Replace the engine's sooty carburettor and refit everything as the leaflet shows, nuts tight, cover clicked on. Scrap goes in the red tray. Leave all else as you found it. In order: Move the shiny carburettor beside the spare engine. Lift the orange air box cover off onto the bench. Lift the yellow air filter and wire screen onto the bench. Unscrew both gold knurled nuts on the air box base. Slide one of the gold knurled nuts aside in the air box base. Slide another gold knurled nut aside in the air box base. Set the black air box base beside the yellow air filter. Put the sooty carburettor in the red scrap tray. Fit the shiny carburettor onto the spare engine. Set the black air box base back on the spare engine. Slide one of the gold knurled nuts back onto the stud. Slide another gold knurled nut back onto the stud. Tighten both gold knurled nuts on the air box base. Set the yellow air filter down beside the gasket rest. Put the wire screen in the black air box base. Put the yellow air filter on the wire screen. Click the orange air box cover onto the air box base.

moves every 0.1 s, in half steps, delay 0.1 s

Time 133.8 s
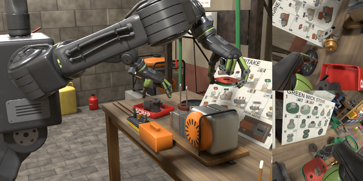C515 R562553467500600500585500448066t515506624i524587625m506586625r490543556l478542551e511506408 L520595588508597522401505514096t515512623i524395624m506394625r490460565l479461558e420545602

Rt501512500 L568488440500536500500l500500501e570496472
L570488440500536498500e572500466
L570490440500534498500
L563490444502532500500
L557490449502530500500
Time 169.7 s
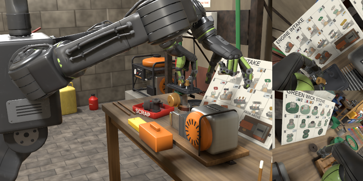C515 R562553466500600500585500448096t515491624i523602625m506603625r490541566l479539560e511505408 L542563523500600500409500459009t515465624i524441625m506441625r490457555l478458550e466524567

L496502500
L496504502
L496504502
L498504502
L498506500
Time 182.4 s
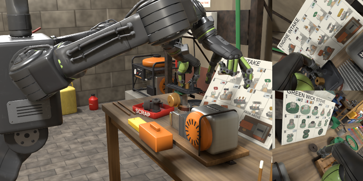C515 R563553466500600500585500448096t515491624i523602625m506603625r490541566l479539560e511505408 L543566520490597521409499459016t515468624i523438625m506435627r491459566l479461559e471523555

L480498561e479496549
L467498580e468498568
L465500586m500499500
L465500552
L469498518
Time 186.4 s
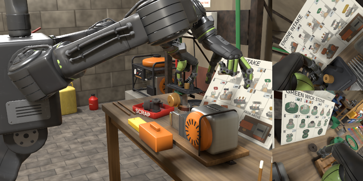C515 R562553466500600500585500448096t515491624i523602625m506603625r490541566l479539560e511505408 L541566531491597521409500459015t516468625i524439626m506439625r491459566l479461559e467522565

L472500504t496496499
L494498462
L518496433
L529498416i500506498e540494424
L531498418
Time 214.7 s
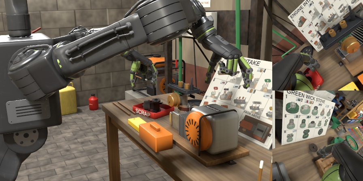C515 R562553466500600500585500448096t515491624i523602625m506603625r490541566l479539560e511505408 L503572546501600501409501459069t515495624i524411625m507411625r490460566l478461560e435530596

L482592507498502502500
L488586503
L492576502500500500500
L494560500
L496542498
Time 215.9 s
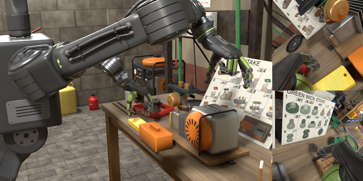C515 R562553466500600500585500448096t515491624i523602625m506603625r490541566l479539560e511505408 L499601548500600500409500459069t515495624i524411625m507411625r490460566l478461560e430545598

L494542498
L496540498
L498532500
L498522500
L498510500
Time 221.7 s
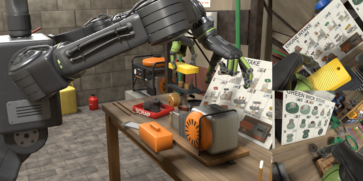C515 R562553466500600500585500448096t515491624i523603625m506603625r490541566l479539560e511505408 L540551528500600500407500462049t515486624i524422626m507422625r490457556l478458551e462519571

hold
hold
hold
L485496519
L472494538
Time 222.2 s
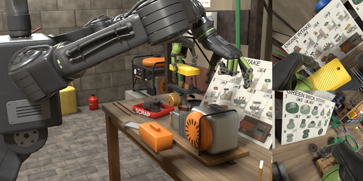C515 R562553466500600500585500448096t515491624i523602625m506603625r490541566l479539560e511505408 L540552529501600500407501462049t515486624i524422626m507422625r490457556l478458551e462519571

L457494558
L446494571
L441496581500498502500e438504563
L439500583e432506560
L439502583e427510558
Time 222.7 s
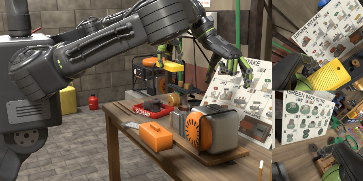C515 R562553466500600500585500448096t515491624i523602625m506603625r490541566l479539560e511505408 L528551547501600500408501461049t515486624i524422626m507422625r490457556l478458551e450521585

L439504581
L439506583
L439510581500498500500
L441514581
L441518581
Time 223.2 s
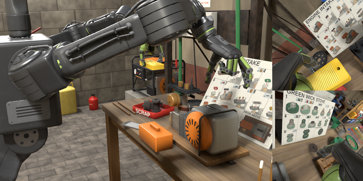C515 R562553466500600500585500448096t515491624i523602625m506603625r490541566l479539560e511505408 L511554569501600500408501461049t515486624i524422626m507422625r490457556l478458551e428525599

L441522579500500502500
L441524577
L441530577e417512511
L444534575500498500500
L446540573
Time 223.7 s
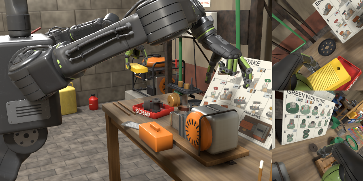C515 R562553467500600500585500448096t515491624i523602625m506603625r490541566l479539560e511505408 L495562591500600500408500460049t515486624i524422626m507422625r490457556l478458551e404531605

L448548569
L450554565
L452562561
L457570556
L463574548500498500500
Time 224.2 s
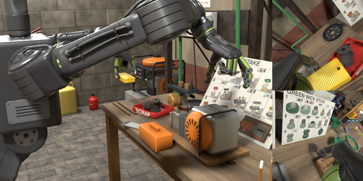C515 R562553467500600500585500448096t515491624i523602625m506603625r490541566l479539560e511505408 L481577610500600500409500460049t515486624i524422626m507422625r490457556l478458551e384535604

L468582538
L474588531
L481586519
L487580511
L494562504
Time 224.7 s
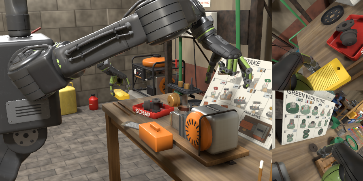C515 R562553467500600500585500448096t515491624i523602625m506603625r490541566l479539560e511505408 L475601619500600500409500459049t515486624i524422626m507422625r490457556l478458551e378537603

L496544500
L498522498
hold
hold
hold
L498496498
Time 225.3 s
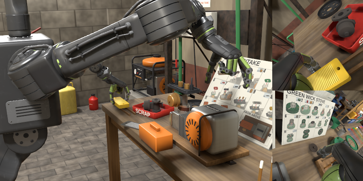C515 R562553467500600500585500448096t515491624i523602625m506603625r490541566l479539560e511505408 L474610620500600500409500458049t515486624i524422626m507422625r490457556l478458551e380539603

hold
L500496496
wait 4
L498500496
L498502496
L498502496
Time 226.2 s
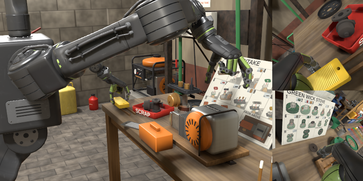C515 R562553467500600500585500448096t515491624i523602625m506603625r490541566l479539560e511505408 L474610620500600500409500458049t515486624i524422626m507422625r490457556l478458551e380539603

L500502498
L500502498
L498502496
L498504496500502500500
L498496498500500500500
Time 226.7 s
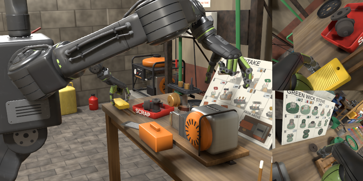C515 R562553467500600500585500448096t515491624i523602625m506603625r490541566l479539560e511505408 L474611620500600500409501458049t515486624i524423626m507422625r490457556l478458551e380539603

L498496498
hold
hold
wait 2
L500496498500502500500t501483498i500508498
Lt500493500i500504500m500503500
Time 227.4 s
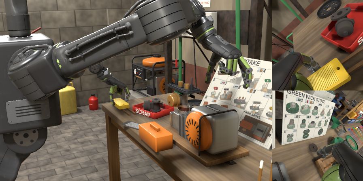C515 R562553467500600500585500448096t515491624i523602625m506603625r490541566l479539560e511505408 L474611620500600500409500458049t515486624i524423626m507422625r490457556l478458551e380539603

Lt500501500i500499500m500499500
L498492498t500502500i499497500m500497500
L498476498t500504500i500495500m500495500
L500462496t500510500i500488500m500489500r500501502l500501501
L501466486500496500500t500508500i500491500m500491500r500502506l501502505
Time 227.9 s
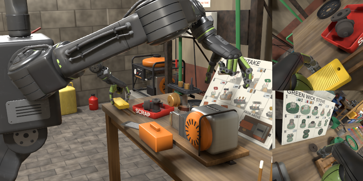C515 R562553467500600500585500448096t515491624i523602625m506603625r490541566l479539560e511505408 L474609620501600500409501459055t515489624i523419625m507419625r490457556l478458551e379539603

L506478470500494500500t500504500r500501504l500501504
L513486449500492500500r500503504l500501503
L518492427500488500500r500502504l500500502
L523494411500484502500
L526494401500484502500l501500502
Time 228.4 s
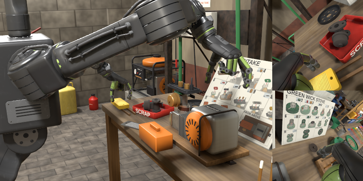C515 R562553467500600500585500448096t515491624i523602625m506603625r490541566l479539560e511505408 L477604609501600500412500453071t515496624i523411625m507411625r490460562l478460556e381539603

L526496397500482500500r500500502
L524496397500482500500l500500502
L524496397500482500500r500499501l500500502e588520501
L526496399500482500500r500499501e598522496
L526496399500482500500e607522488
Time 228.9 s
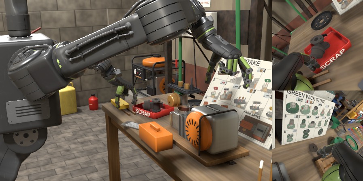C515 R562553467500600500585500448096t515491624i523603625m506603625r490541566l479539560e511505408 L484603582500600500421500439071t515496624i523411625m507411625r490460565l478460559e399544605

L524498399498482502500
L524498405500484502500
L521500415500484500500
L516500433500488500500
L511500451500492500500
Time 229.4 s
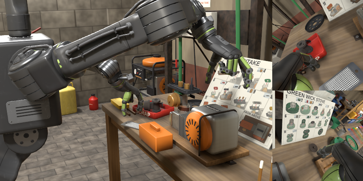C515 R562553466500600500585500448096t515491624i523602625m506603625r490541566l479539560e511505408 L492603557500600500432500427071t515496624i523411625m507411625r490460566l478460559e427551598

L504500474
hold
L498498500
hold
hold
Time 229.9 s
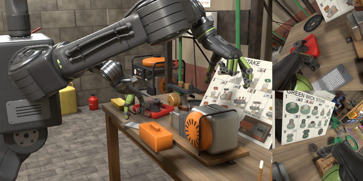C515 R562553466500600500585500448096t515491624i523602625m506603625r490541566l479539560e511505408 L493603550500600500435500424071t515496624i523411625m507411625r490460566l478460559e434554594

hold
hold
L498500502
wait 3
Lt505497501i500497500
Lt530482500i501485497m499489501r500501505l500500501
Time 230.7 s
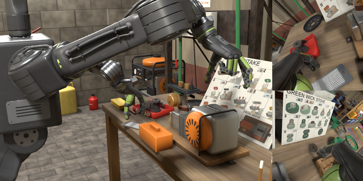C515 R562553466500600500585500448096t515491624i523602625m506603625r490541566l479539560e511505408 L493604551500600500435500424071t515496624i523411625m507411625r490460566l478460559e434554595

Lt552456488i502467488m499469498r498491534l500500516
Lt551434469i503457478m498453490r494449554l493479540
Lt520424455i502467480m498455481r493405531l481436536
Lt491440460m499469480r495411501l479424512
Lt480466478i500491491l487441487
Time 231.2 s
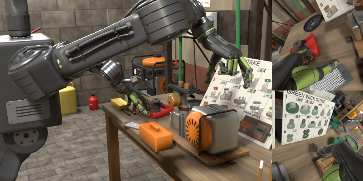C515 R562553466500600500585500448096t515491624i523602625m506603625r490541566l479539560e511505408 L493604551500600500435500424051t577431597i526367606m505363617r485412622l472439600e434554595

Lt490490494i499498499m500495495l496479489
Lt495505505i493520516m499520514r500506504l501495496
Lt494520512i490555529m499568520r502543516l502515510
Lt484533512i493580522m501598488r505586497l511558509
Lt473543502i498570507m502579458r506584460l517576481
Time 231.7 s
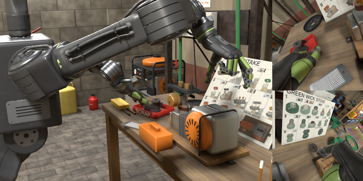C515 R562553466500600500585500448096t515491624i523602625m506603625r490541566l479539560e511505408 L493604551500600500435500424012t556405583i520381618m504376621r484376613l460386593e434554595

Lt472537494i500541497m504538452r505551451l515558462
Lt479525493
Lt490511496i500505498l504502485
Li500500501m500501498r500500494l501501494
L500506500t498503499i500502500l500500496
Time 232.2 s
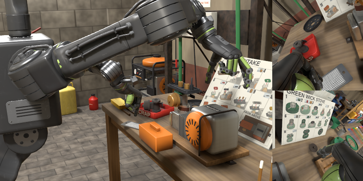C515 R562553466500600500585500448096t515491624i523602625m506603625r490541566l479539560e511505408 L493604551500600500435500424000t523453582i517450625m506456575r490460571l478462565e434554595

L500522504500498500500t498502499l500499496
L500534506l500499498e496510500
L500536508500498500500r500500499e496508500
L500524506
L498510502500498500500
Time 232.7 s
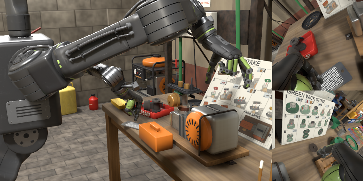C515 R562553466500600500585500448096t515491624i523602625m506603625r490541566l479539560e511505408 L494610552499600500436500423000t521455580i517452624m506456574r490460567l478461560e433556594

hold
hold
hold
L500500500
L500502500
L498504498
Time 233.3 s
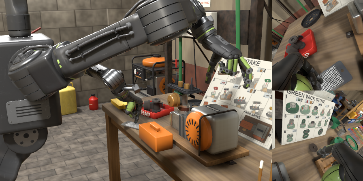C515 R562553466500600500585500448096t515491624i523602625m506603625r490541566l479539560e511505408 L494612552499600500436499423000t521456580i517452624m506456574r490460566l478461560e433556594

L498504498
L498504500500500498500
L498504500
L498504500
L498504498
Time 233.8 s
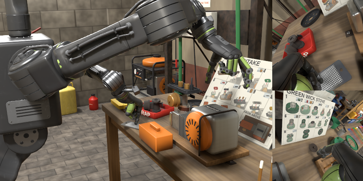C515 R562553466500600500585500448096t515491624i523602625m506603625r490541566l479539560e511505408 L494614552500600500436500423000t521456580i517452624m506456574r490460566l478461560e433557594

L498504498
L498498500
hold
hold
L498498498i500502500
hold
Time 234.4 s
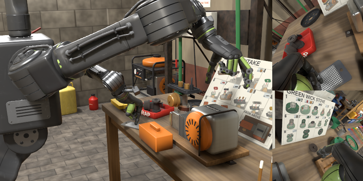C515 R562553466500600500585500448096t515491624i523602625m506603625r490541566l479539560e511505408 L494614552500600500436500423000t521456580i517453624m506456574r490460566l478461560e433558594

Li500499500
L500498500
L504498500i500498501
L508500502
L510500503
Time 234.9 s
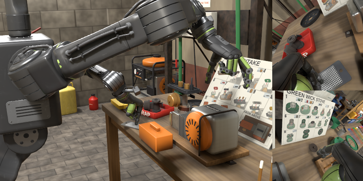C515 R562553466500600500585500448096t515491624i523602625m506603625r490541566l479539560e511505408 L495614552500600500436500423000t521456580i518454624m506456574r490460566l478461560e433558594

L510500503
L510500503i499497501
L508500504
L508500504
L510498505i499496501
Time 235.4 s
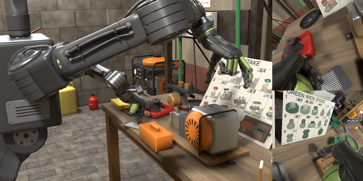C515 R562553466500600500585500448096t515491624i523602625m506603625r490541566l479539560e511505408 L498614553500600500436500423000t521456580i518454624m506456574r490460566l478461560e434558594

L510500505
L506500502i499497501
hold
Li499495501
hold
Li499496501
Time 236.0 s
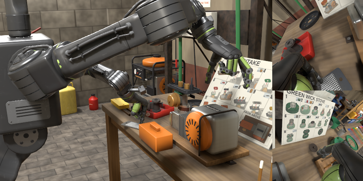C515 R562553466500600500585500448096t515491624i523602625m506603625r490541566l479539560e511505408 L500614554500600500436500423000t521456580i517452624m506456574r490460566l478461560e435557593

L498492500i499495502
L498478500
L500466500i500499500
L498462500i500503499
L498462500
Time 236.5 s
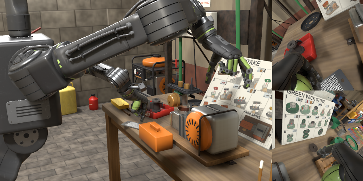C515 R562553466500600500585500448096t515491624i523602625m506603625r490541566l479539560e511505408 L500610554500600500436500423000t521456580i517449625m506456574r490460566l478461560e435556594

L498466500i500503499
L500472500i500501500
L498486500
hold
hold
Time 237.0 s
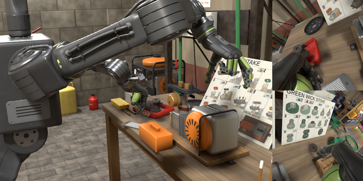C515 R562553466500600500585500448096t515491624i523602625m506603625r490541566l479539560e511505408 L500603554500600500436500423000t521456580i517452625m506456574r490460566l478461560e435553594

L483506485
L466514472
L454520467e500514496
L454520467e502514494
L464520472e502516494
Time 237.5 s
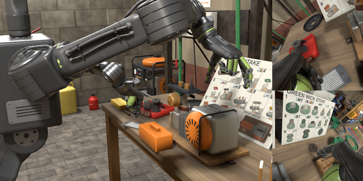C515 R562553466500600500585500448096t515491624i523602625m506603625r490541566l479539560e511505408 L494606550500600500436500423000t521456580i517452625m506456574r490460566l478461560e435555594

L473522480
L485522489
L492524496
L498518500
L500512500
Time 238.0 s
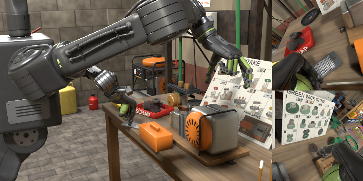C515 R562553466500600500585500448096t515491624i523602625m506603625r490541566l479539560e511505408 L488612545500600500436500423000t521456580i517452625m506456574r490460566l478461560e435560592

L504506504
L506500508
L507498512
L507498512
L507498510
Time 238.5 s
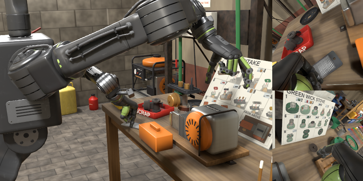C515 R562553466500600500585500448096t515491624i523602625m506603625r490541566l479539560e511505408 L489614547500600500436500423000t521456580i517452625m506456574r490460566l478461560e434560593

L507498510
L507498510
L507498510
hold
L500496502
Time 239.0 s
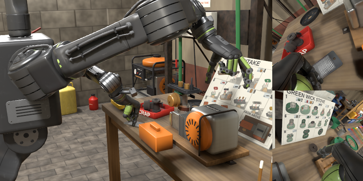C515 R562553466500600500585500448096t515491624i523602625m506603625r490541566l479539560e511505408 L492614550500600500436500423000t521456580i517452625m506456574r490460566l478461560e433559593

hold
hold
L498494498
L496486496
L500478500
